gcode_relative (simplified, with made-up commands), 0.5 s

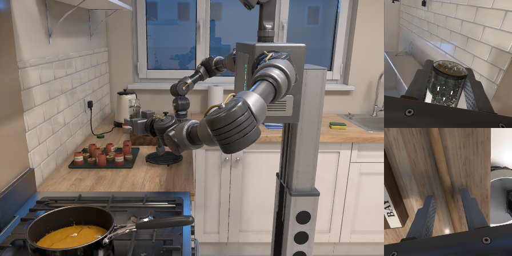R 359 -502 929, 0 0 -100, -100 -4 0, 36. L 531 156 1209, 60 -80 -4, 80 60 0, 42. Base. Camera 383 1331 1496, -4 -97 -26, -100 4 1

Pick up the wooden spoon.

T1 G91 G1 X0.1 Y-0.1 Z-2.3 A0.0 B0.0 C0.0 S0.0
T2 G91 G1 X0.0 Y0.0 Z0.0 A0.0 B0.0 C0.0 S33.0
